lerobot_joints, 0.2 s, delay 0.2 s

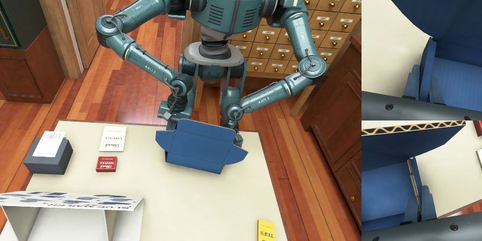R joints 78 45 -100 104 65 -78 75, 464 -216 122, 16 -14 -98, -18 -98 11, 3. L joints 70 11 -114 80 34 -52 91, 524 -8 23, 54 -13 -83, -17 -98 4, 9. Torso joints 444. Base. Camera 1026 -232 809, -67 6 -74, 0 100 8
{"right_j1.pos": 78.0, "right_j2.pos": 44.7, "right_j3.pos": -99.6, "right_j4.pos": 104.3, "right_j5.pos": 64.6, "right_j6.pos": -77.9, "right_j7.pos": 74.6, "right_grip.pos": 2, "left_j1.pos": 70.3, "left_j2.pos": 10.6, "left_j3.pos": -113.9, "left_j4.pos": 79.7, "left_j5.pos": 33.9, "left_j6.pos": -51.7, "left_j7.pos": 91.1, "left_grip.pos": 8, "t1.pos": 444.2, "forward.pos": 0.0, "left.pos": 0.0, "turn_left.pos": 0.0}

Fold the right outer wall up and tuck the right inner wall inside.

{"right_j1.pos": 77.6, "right_j2.pos": 47.1, "right_j3.pos": -98.0, "right_j4.pos": 105.6, "right_j5.pos": 65.9, "right_j6.pos": -75.2, "right_j7.pos": 73.2, "right_grip.pos": 15, "left_j1.pos": 69.5, "left_j2.pos": 9.3, "left_j3.pos": -114.7, "left_j4.pos": 78.2, "left_j5.pos": 32.1, "left_j6.pos": -53.7, "left_j7.pos": 92.4, "left_grip.pos": 0, "t1.pos": 443.9, "forward.pos": -0.1, "left.pos": 0.1, "turn_left.pos": 0.0}
